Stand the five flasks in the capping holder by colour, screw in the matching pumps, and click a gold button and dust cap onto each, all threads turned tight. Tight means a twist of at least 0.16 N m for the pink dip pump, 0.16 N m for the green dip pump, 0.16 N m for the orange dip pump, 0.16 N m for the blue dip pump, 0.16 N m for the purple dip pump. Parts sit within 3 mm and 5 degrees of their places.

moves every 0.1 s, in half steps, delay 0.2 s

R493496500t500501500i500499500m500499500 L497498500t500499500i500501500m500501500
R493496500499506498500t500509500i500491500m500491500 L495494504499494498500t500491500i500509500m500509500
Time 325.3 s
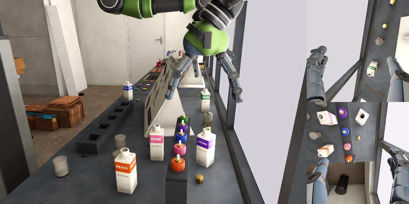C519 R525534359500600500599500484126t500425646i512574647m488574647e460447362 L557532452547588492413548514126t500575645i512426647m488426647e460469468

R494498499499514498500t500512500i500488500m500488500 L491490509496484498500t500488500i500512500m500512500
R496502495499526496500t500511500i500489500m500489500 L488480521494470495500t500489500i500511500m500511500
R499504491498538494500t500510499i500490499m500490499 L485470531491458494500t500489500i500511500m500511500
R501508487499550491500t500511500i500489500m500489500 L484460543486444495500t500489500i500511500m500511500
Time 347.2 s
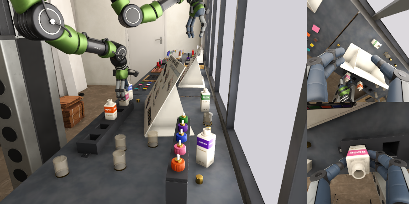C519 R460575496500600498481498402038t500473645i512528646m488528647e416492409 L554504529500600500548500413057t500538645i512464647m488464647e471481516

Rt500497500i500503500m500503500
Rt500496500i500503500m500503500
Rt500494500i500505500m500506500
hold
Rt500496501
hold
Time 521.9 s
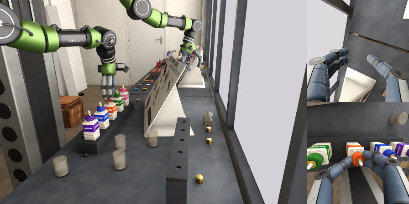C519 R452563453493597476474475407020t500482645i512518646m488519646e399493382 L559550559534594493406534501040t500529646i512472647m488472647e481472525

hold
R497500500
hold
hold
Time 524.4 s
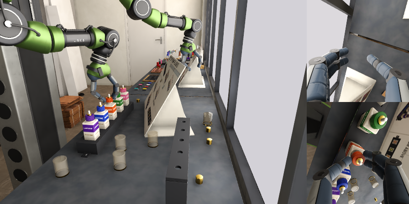C519 R451563452524597506594475524023t500479646i512519647m488519647e401494385 L559550559534594493406534501040t500529646i512472647m488472647e481472525

R499500506502638499500t500512495i500492497m500490496
R499500506503640500500t500513495i500491497m500489496
R501500504503640500500
R501500502503640500500i500490497m500488496
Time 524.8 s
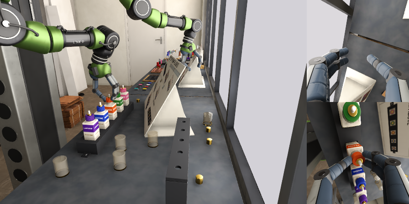C519 R451563453523597489589475461020t500481645i512517646m488518647e401494384 L559550559534594493406534501040t500529646i512472647m488472647e481472525

R501500502502640499500t500512496
R500500500502640499500
R503500500502636499500
R503498500502620499500
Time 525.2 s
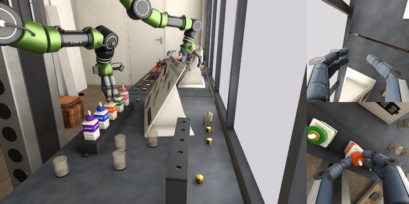C519 R452563453508597476532475409020t500481645i512517646m488518646e399494383 L559550559534594493406534501040t500529646i512472647m488472647e481472525

R502498499502596499500
R500498500502560499500
hold
hold
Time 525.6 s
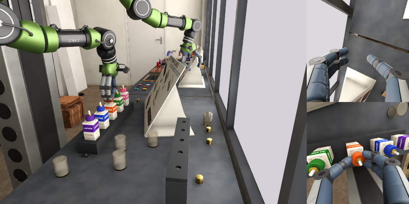C519 R452563453492597477469476408020t500481645i512517646m488518646e399493382 L559550559534594493406534501040t500529646i512472647m488472647e481472525

hold
hold
R496500498500498500500t500509497i500493498m500491497
R496498498500492500500t500503499i500498499m500497499
R496498498500472500500t500499500i500501500m500501500
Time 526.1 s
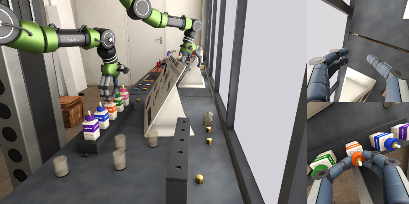C519 R452563453491597478462476411020t500481645i512517646m488518646e399493382 L559550559534594493406534501040t500529646i512472647m488472647e481472525

R494496499500446500500t500498500i500502500m500502500
R494496499500414500500t500497500i500503500m500503500
R493494500500388500500t500496500i500504500m500504500
R492494499500370500500t500495500i500506500m500506500
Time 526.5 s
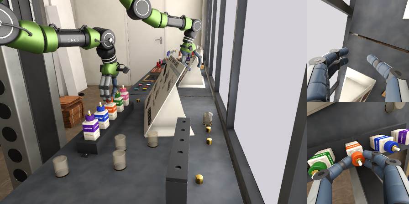C519 R452563453495597476480476405024t500478645i512519647m488520647e399493382 L559550559534594493406534501040t500529646i512472647m488472647e481472525

R492496499500364500500t500497500
R493498497501362502500i500503500m500503500
R495500496501362502500m500501500
R494500495501360502500
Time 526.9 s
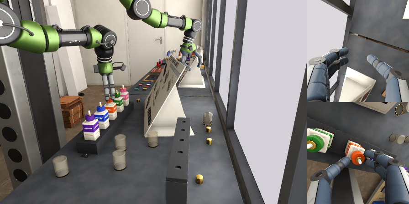C519 R451562453515597480556475421035t500474645i512525647m488525647e399494383 L559550559534594493406534501040t500529646i512472647m488472647e481472525

R494500495500360500500
R495500494500360500500
R497500492498366501500t500503500i500496500m500496500
R498502494498382501500t500504500i500495500m500495500
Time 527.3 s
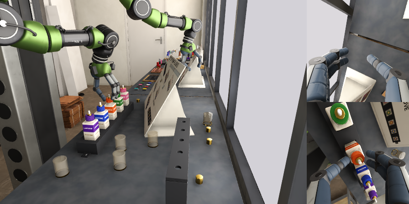C519 R451562453525597497596475487035t500474645i512525647m488526647e401494384 L559550559534594493406534501040t500529646i512472647m488472647e481472525

R498504497498410501500i500495500m500495500
R497504500498466501500t500504500i500495500m500495500
R497502500500522500500t500504500i500495500m500495500
R497500502500576500500t500504500
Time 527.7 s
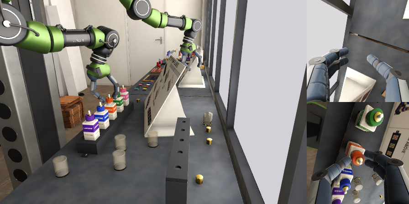C519 R451563452522597510589475538027t500477645i512521647m488521647e402494386 L559550559534594493406534501040t500529646i512472647m488472647e481472525

R498500504500612500500t500502499i500498499m500497499
R498500504500632500500t500507497i500495498m500494497
R498500504500638500500t500512495i500492497m500490496
R498500504503640500500t500513495i500491497m500490496
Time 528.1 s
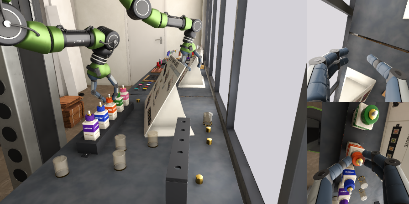C519 R451563453525597499597475499022t500479645i512518646m488519647e401494385 L559550559534594493406534501040t500529646i512472647m488472647e481472525

R501500504503640500500m500489497
R502500503503640500500
R501500502502640499500
R501500502502640499500m500489496
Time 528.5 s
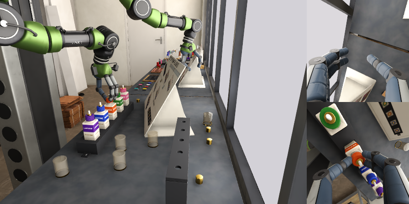C519 R452563453516597482566475429020t500481644i512517646m488518646e400494384 L559550559534594493406534501040t500529646i512472647m488472647e481472525

R503500500502636499500
R503498500502620499500
R500498500502596499500
R498498501502560499500
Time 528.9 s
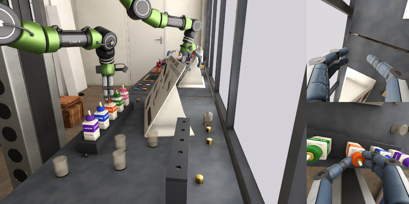C519 R452563453496597475486475404020t500481644i512517646m488518647e399493382 L559550559534594493406534501040t500529646i512472647m488472647e481472525

R497500500502530499500
hold
hold
hold
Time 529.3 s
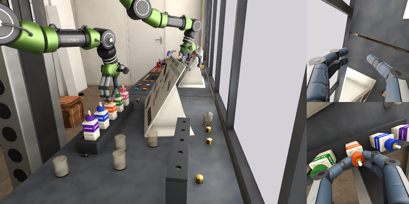C519 R452563453490597478462476411020t500481644i512517646m488518646e399493382 L559550559534594493406534501040t500529646i512472647m488472647e481472525

R499498498500498500500t500509497i500494498m500492497
R497498500500492500500t500503499i500498499m500497499
R497498500500472500500t500499500i500501500m500501500
R494496499500446500500t500498500i500502500m500502500
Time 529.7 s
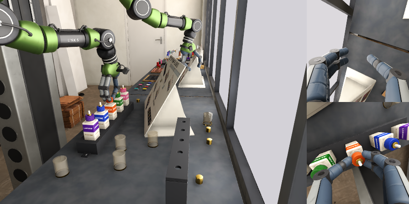C519 R452563453491597478463476410021t500480644i512517646m488518646e399493382 L559550559534594493406534501040t500529646i512472647m488472647e481472525

R493494497500412500500t500497500i500503500m500503500
R492494499500386500500t500496500i500504500m500504500
R492496499500370500500
R492498499500364500500t500499500i500504500m500504500
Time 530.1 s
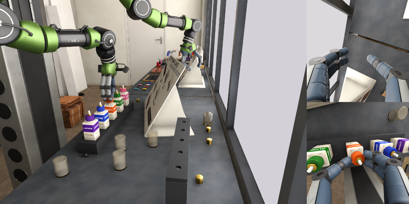C519 R452563453501597475503475403027t500477644i512521646m488521647e399493382 L559550559534594493406534501040t500529646i512472647m488472647e481472525

R493498497501362502500t500499501
R495498496501360502500t500499501i500503500
R495498496501360502500
R495500494501362502500t500499500
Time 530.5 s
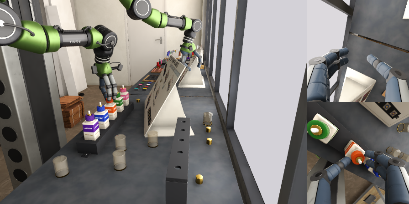C519 R451562453519597483571475434033t500475645i512524646m488525647e400494383 L559550559534594493406534501040t500529646i512472647m488472647e481472525

R495500494498362501500
R497502492498366501500t500504500i500496500m500496500
R496502495498382501500m500495500
R498504497498410501500t500504500i500496500m500495500
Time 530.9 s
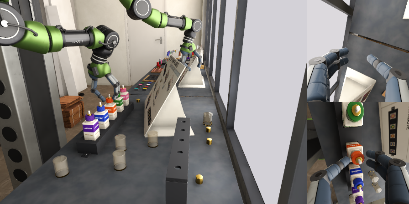C519 R451562452525597502597475506033t500475645i512525646m488525647e401494385 L559550559534594493406534501040t500529646i512472647m488472647e481472525

R497502500500464500500t500504500i500496500m500495500
R497502500500522500500t500504500i500496500m500495500
R497502502500576500500t500504500i500496500m500499500
R498502504500612500500t500502499i500499500m500497499
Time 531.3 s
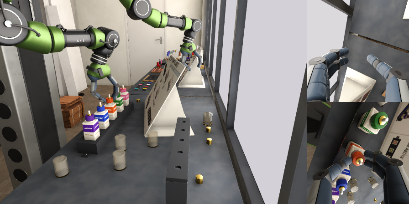C519 R451563452523597508592475531023t500479646i512520646m488519647e402494386 L559550559534594493406534501040t500529646i512472647m488472647e481472525

R499502506500632500500t500507497i500496498m500493497
R499502506500638500500t500512495i500492497m500489496
R499500506503640500500t500513495i500491497m500489496
R500500503503640500500i500491497
